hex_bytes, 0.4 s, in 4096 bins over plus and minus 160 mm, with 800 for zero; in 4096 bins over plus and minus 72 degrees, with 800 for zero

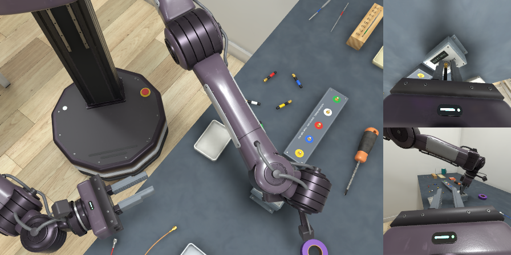R -92 674 166, 89 0 46, 46 -12 -88, 24. L 205 817 197, -4 96 28, -99 0 -12, 17. Camera 869, 0 92 40, 100 0 0

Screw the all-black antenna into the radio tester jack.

800800805800800800C7F7FC7C28007137FF4C7FF8
